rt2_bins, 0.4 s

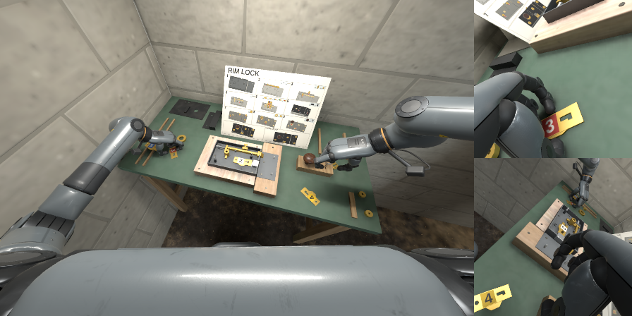R 372 -303 1007, 2 0 -100, 26 97 0, 26, tips 17 17 108, 27 75 109, 6 44 75, -13 40 66. L 556 296 849, 0 0 -100, -49 87 0, 20, tips 17 -21 108, 26 -71 109, 6 -43 75, -13 -40 66. Base. Camera 120 -1 1453, 55 -1 -84, -1 -100 0

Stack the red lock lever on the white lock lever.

0 128 128 128 128 128 128 187 128 128 128 128 128 128 128 128 128 128 128 128 128 128 128 128 128 128 221 128 126 128 127 134 128 128 128 128 128 128 128 128 128 128
